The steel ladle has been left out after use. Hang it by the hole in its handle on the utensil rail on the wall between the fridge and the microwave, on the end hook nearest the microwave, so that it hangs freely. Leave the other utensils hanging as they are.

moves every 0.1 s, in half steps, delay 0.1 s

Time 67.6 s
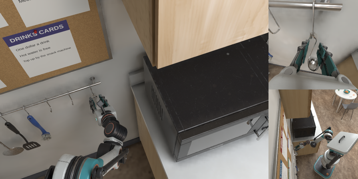C560 R437796404455545577589519541036e455680290

R508490486
R514482472500500500512
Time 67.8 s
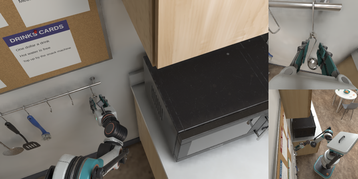C560 R438795404455545577589519541036e455680290

R522474461
R528470452500500500540
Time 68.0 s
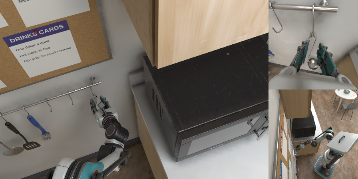C560 R440793400455545577589519541040e455678287

R533464443500500500540
R536460438500500500540
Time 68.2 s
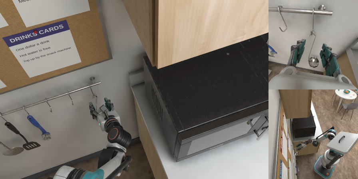C560 R443790395455545577589519541073e455676281

R533462438500500500533
R530468446500500500520
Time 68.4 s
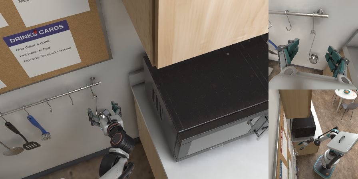C560 R447786388455545577589519540105e455673273

R525474458
R520478467
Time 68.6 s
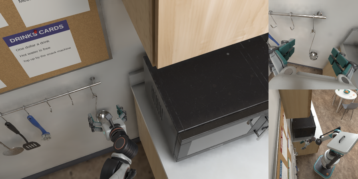C560 R450783382455545577589519541120e454671265

R510486480
hold
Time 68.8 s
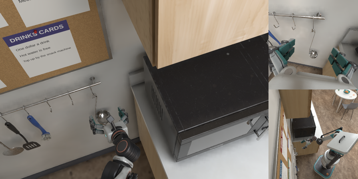C560 R452781379455545577589520541120e453670260

hold
hold
